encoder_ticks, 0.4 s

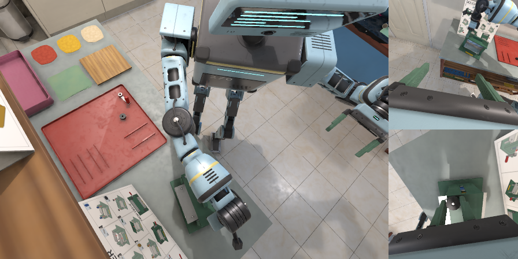R joints 109 -5 -78 37 -104 92 5, 637 -9 146, -1 0 -100, 60 -80 0, 31. L joints 22 60 50 134 -76 90 -6, 367 368 351, 58 -53 -62, -67 -75 1, 110. Torso joints 414. Base. Camera 664 -170 947, -41 4 -91, -10 99 9
3286,1988,1160,2473,864,3096,2102,31,2293,2733,2611,3573,1183,3076,1985,110,414,0,0,2048

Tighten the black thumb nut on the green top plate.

3278,1993,1180,2483,845,3101,2690,0,2293,2733,2611,3573,1183,3076,1985,110,414,0,0,2048
